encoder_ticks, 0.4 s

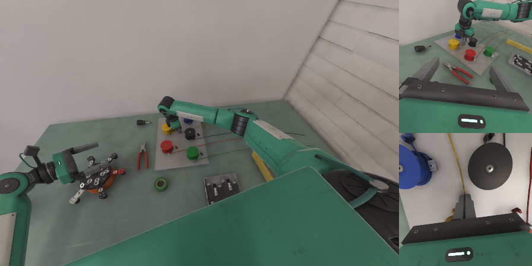R joints 63 14 -73 70 -125 98 142, 668 -92 20, -1 -19 -98, -100 2 0, 2. L joints 1 36 7 118 96 -69 131, 511 250 188, 39 -87 -30, -91 -41 1, 110. Torso joints 655. Base. Head -20 50. Camera 127 -25 641, 60 -22 -77, -34 -94 0
2763,2213,1215,2840,631,3163,3669,2,2062,2456,2133,3392,3146,1262,3535,110,655,0,0,2048,1823,2618

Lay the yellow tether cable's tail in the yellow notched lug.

2799,2207,1196,2823,639,3145,3519,1,2062,2456,2133,3392,3146,1262,3535,110,655,0,0,2048,1824,2618
